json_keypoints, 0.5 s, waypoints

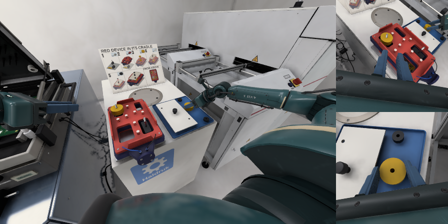R 525 -392 34, 65 27 -71, 39 -92 0, 53. L 468 102 227, 53 -65 -55, -77 -64 1, 20. Base. Head -27 40. Camera 105 -38 428, 68 -34 -65, -45 -89 0
{"right": {"points": [447.8, -424.7, 119.5, 510.9, -358.0, 34.0, 539.6, -425.4, 34.0]}, "left": {"points": [404.4, 179.0, 293.5, 452.7, 88.8, 227.6, 483.3, 114.3, 227.2]}, "base": [0.0, 0.0, 0.000], "head": [-0.467, 0.704]}

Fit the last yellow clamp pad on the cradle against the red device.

{"right": {"points": [438.9, -392.2, 187.5, 502.2, -328.2, 102.0, 528.7, -386.2, 102.0]}, "left": {"points": [404.2, 179.0, 293.6, 452.4, 88.8, 227.8, 483.1, 114.2, 227.4]}, "base": [0.1, 0.0, 0.000]}
